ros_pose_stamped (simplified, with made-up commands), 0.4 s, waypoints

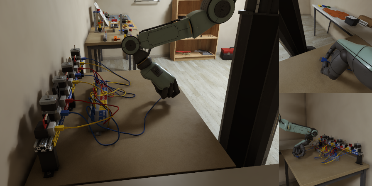R 332 -170 21, -36 -13 -92, -14 99 -9, 4, tips 22 40 128, 24 72 131, 8 54 76, -14 51 68. Base. Camera 951 410 434, -57 -70 -43, -77 63 -1
pose: {position: {x: 0.3318, y: -0.1704, z: 0.0206}, orientation: {x: 0.059, y: -0.979, z: 0.057, w: 0.187}}
gripper: {position: 0.0037}
thumb: {thumb_x: 0.0225, thumb_y: 0.0400, thumb_z: 0.1281}
index: {index_x: 0.0239, index_y: 0.0718, index_z: 0.1307}
middle: {middle_x: 0.0083, middle_y: 0.0539, middle_z: 0.0756}
ring: {ring_x: -0.0136, ring_y: 0.0515, ring_z: 0.0677}
base: {forward: 0.0000, left: 0.0000, turn_left: 0.000}

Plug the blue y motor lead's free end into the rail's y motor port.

pose: {position: {x: 0.3439, y: -0.1744, z: 0.0593}, orientation: {x: -0.151, y: -0.946, z: 0.161, w: 0.239}}
gripper: {position: 0.0000}
thumb: {thumb_x: 0.0256, thumb_y: 0.0618, thumb_z: 0.1160}
index: {index_x: 0.0290, index_y: 0.0507, index_z: 0.1174}
middle: {middle_x: 0.0082, middle_y: 0.0540, middle_z: 0.0762}
ring: {ring_x: -0.0136, ring_y: 0.0507, ring_z: 0.0682}
base: {forward: -0.0001, left: 0.0000, turn_left: 0.000}
